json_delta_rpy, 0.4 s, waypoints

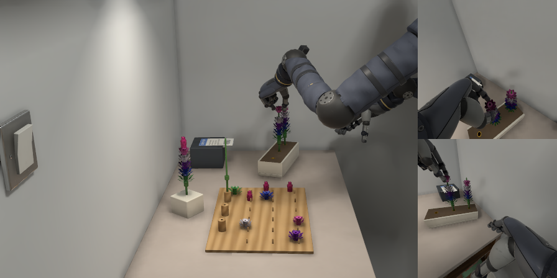R 335 -148 104, 34 37 -86, 78 -63 3, 96, tips 15 -12 123, 21 106 124, 4 106 125, -13 107 122, -28 104 102. L 559 -68 205, -9 -41 -91, -98 22 0, 12, tips 16 -28 124, 15 -65 126, 7 -45 63, -10 -43 56, -22 -42 51. Camera 115 1601 652, 36 -88 -30, -93 -37 -5

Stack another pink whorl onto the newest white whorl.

{"right": {"position": {"x": -0.1, "y": 0.2, "z": 0.1}, "rotation": {"roll": 0.0, "pitch": 0.0, "yaw": -0.1}, "thumb": {"thumb_x": 0.0, "thumb_y": 0.1, "thumb_z": 0.0}, "index": {"index_x": 0.0, "index_y": -0.1, "index_z": 0.0}}, "left": {"position": {"x": 0.1, "y": -0.7, "z": -15.6}, "rotation": {"roll": 0.0, "pitch": -0.1, "yaw": 0.0}, "grip": 0.12, "thumb": {"thumb_x": 0.0, "thumb_y": 1.1, "thumb_z": 0.0}, "index": {"index_x": -0.1, "index_y": -1.0, "index_z": 0.0}, "middle": {"middle_x": 0.0, "middle_y": 0.0, "middle_z": -0.1}, "ring": {"ring_x": -0.2, "ring_y": -0.3, "ring_z": -0.3}, "little": {"little_x": 0.4, "little_y": 0.0, "little_z": 0.1}}}
